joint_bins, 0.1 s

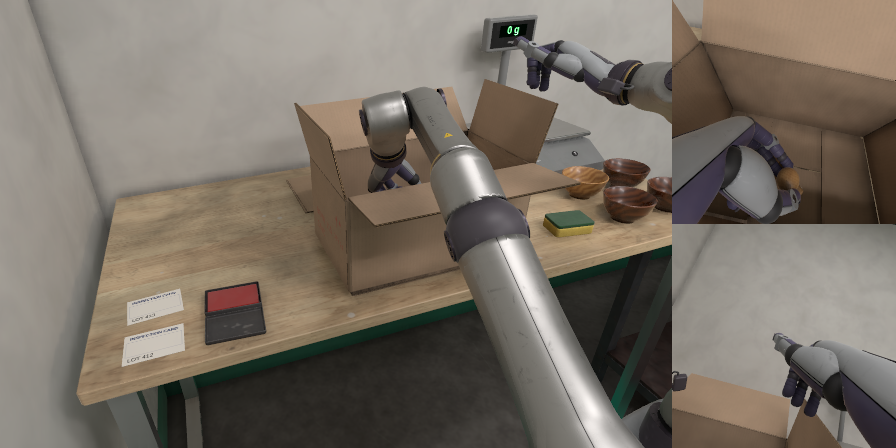R joints 2 -20 132 -157 25 160, 459 -291 1254, 80 6 -60, 57 -40 72, 0, tips 71 105 88, 24 55 108, 5 56 113, -12 51 107. L joints -37 65 26 -4 74 55, 597 -172 1028, -37 -55 -75, -89 -4 46, 24, tips 17 -31 137, 24 -71 138, 6 -72 137, -11 -28 71. Camera 75 493 1462, 66 -56 -51, -67 -75 -4

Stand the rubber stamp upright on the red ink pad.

128 128 128 127 128 129 0 128 128 128 128 128 128 128 128 128 128 128 128 126 122 124 121 135 147 24 128 128 128 128 128 128 128 128 128 128 128 128
